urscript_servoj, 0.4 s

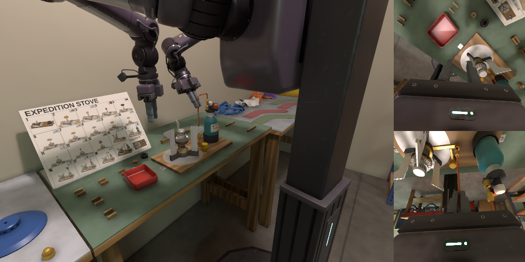R joints 104 -7 -128 68 -81 57 -39, 412 -13 218, -55 -10 -83, 18 -98 0, 5. L joints 116 56 -123 128 -73 5 25, 374 223 222, 0 0 -100, 72 -69 0, 33. Torso joints 839. Base. Camera -279 519 434, 74 -56 -36, -61 -79 -4
servoj([1.8213, -0.1178, -2.2309, 1.1811, -1.4094, 0.9994, -0.6875]) # right
rq_move(244) # right
servoj([2.0273, 0.9706, -2.1448, 2.2339, -1.2664, 0.0789, 0.4368]) # left
rq_move(179) # left
set_torso([0.839])
set_base([0.000, 0.000, 0.0000])

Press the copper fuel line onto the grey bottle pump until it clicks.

servoj([1.8078, -0.1289, -2.2693, 1.1826, -1.3433, 1.0063, -0.6504]) # right
rq_move(255) # right
servoj([2.0261, 0.9704, -2.1456, 2.2335, -1.2653, 0.0775, 0.4366]) # left
set_base([0.000, 0.000, 0.0005])
